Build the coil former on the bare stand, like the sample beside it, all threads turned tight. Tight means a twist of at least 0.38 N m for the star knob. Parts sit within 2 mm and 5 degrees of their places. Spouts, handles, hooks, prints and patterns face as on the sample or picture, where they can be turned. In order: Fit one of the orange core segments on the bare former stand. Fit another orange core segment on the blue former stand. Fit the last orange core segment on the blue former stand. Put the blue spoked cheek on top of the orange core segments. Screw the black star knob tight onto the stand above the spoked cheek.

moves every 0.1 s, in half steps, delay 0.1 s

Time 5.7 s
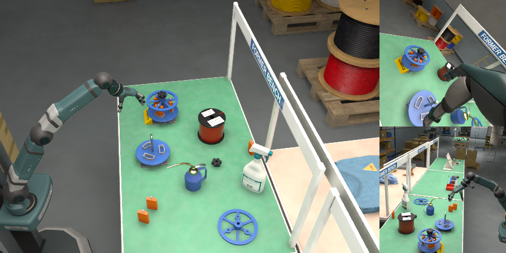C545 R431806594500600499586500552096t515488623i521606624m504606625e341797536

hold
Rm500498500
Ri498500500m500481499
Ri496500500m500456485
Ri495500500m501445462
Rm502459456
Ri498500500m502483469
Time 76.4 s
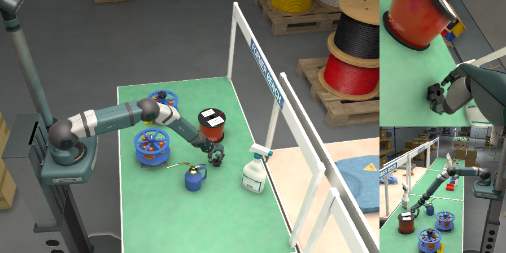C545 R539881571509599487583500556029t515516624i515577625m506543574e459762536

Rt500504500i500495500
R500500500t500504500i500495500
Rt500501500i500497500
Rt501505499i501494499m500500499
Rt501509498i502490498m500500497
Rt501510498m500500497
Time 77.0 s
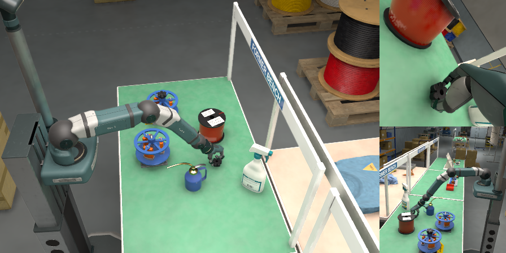C545 R539883571509599487583500556024t515519624i515573625m506543573e459764536

Rt501511498i501489498m500500497
R499498499m500500497
R494486500m500500497
R486472503500498500500m500500497
R463454506500496500500
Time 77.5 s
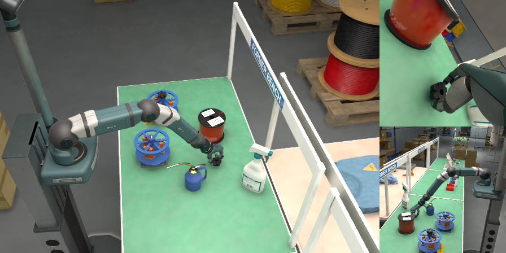C545 R538881571509599487583500556023t515520624i515572625m506543568e459762536

R439440510500494500500m500500497
R419428513500492500500
R407424515499490501500
R401422515499490501500m500501498
R400424516500490503500
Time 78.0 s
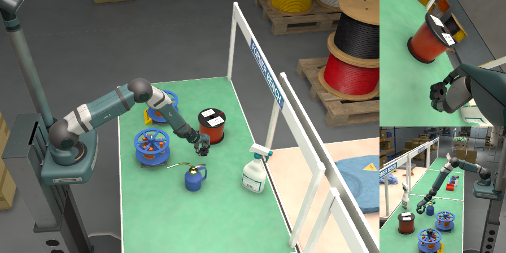C545 R518863574510599488578499562023t515520624i515572625m506543565e454738539

R395428518500488503500
R393434518500486500500
R388440519500484500500
R386448522500484503500
R383458522500482503500
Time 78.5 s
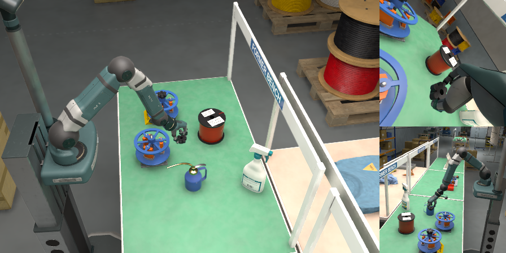C545 R489845578512599490570499572023t515520624i515572625m506544563e438714541

R380464522499480501500
R387472521499480501500
R398478518500482500500
R420486516501484501500
R442494513500488503500
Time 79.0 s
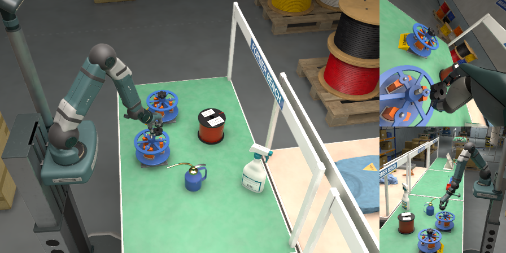C545 R460836583514599492556499583023t515520624i515572625m506544563e422701542

R466502509
R483504506500496500500
R492504503500498500500
R496502501
hold
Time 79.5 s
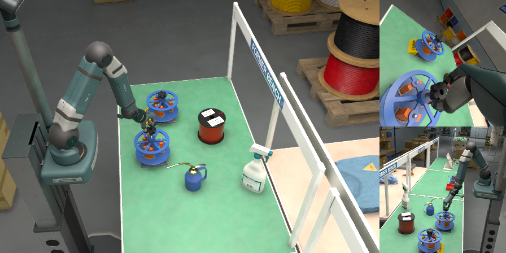C545 R454837584514599492552499585023t515520624i515572625m506544563e419700544

R499500501
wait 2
R500508500
R500518500
R500524500501500499500
R500524500
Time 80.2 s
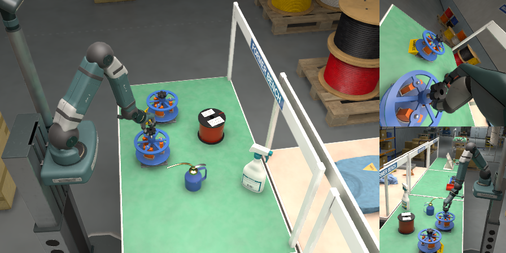C545 R454839584514599492552499585023t515520624i515572625m506544563e420701545

R499522499
R500518500
R500512500
hold
R500502500
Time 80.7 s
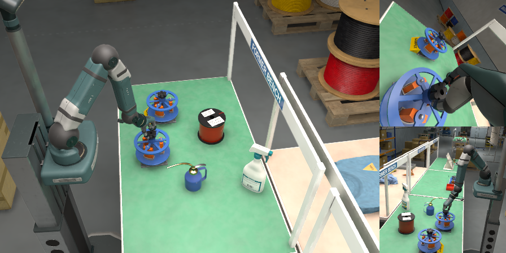C545 R454844584514599493552498585023t515520624i515572625m506544563e423706549

hold
hold
R501502499499504504500t500505499i500495499
R504500499499510510500t499500500i500499500
R508502500499516516500t500498500i500502500
R513504501497520520500t500496500i500504500
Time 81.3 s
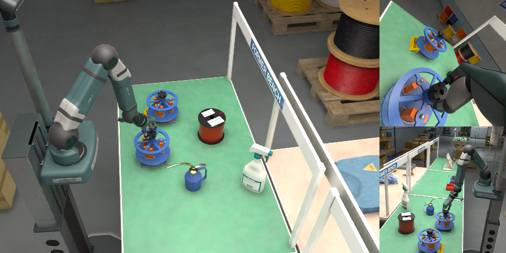C545 R454844585509599492556502583024t515519624i515572625m506544563e423705548

R516504501496522521500t500493500i500509500m500499503
R514504503494520520500t500494500i500508500m500500506
R511502503496516516500t500495500i500505500m500500506
R506500503497512511500t500497500i500501500m500500506
R496500510497504506500m500500505
